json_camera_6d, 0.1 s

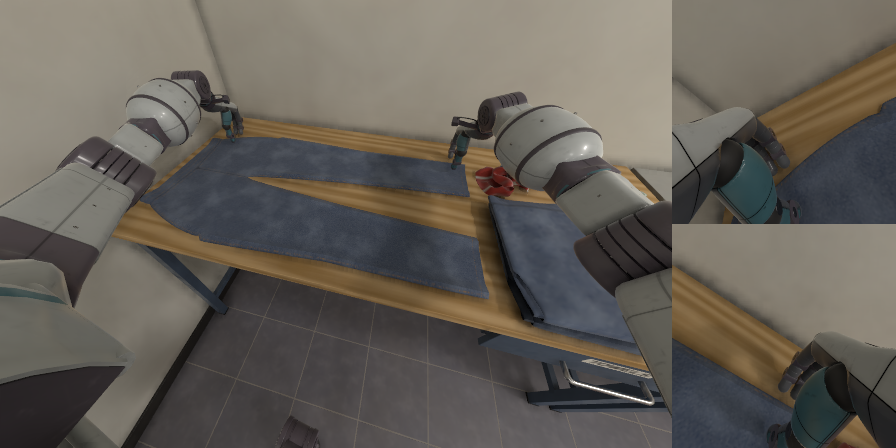R 438 -240 830, -1 64 77, 26 -74 62, 45, tips 22 25 153, 30 90 154, 6 91 154. L -428 -383 955, 0 65 76, -9 76 -64, 45, tips 21 -25 153, 30 -90 154, 6 -91 154. Base. Head 25 50. Camera 1318, 0 -64 -77
{"right": {"position": [0.438, -0.240, 0.830], "rotation": [-0.966, -0.201, 0.161, 0.257, -0.741, 0.620], "gripper": 0.045, "thumb": [0.022, 0.025, 0.153], "index": [0.030, 0.090, 0.154], "middle": [0.006, 0.091, 0.154]}, "left": {"position": [-0.428, -0.383, 0.955], "rotation": [0.996, 0.069, -0.056, -0.089, 0.760, -0.644], "gripper": 0.045, "thumb": [0.021, -0.025, 0.153], "index": [0.030, -0.090, 0.154], "middle": [0.006, -0.091, 0.154]}, "base": [0.000, 0.000, 0.000], "head": [0.438, 0.873]}

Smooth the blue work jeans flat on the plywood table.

{"right": {"position": [0.437, -0.239, 0.831], "rotation": [-0.966, -0.201, 0.160, 0.257, -0.741, 0.621], "gripper": 0.045, "thumb": [0.022, 0.025, 0.153], "index": [0.030, 0.090, 0.154], "middle": [0.006, 0.092, 0.155]}, "left": {"position": [-0.428, -0.383, 0.956], "rotation": [0.996, 0.069, -0.056, -0.089, 0.760, -0.644], "gripper": 0.045, "thumb": [0.021, -0.025, 0.153], "index": [0.030, -0.090, 0.154], "middle": [0.006, -0.091, 0.154]}, "base": [0.000, 0.000, 0.000], "head": [0.437, 0.873]}
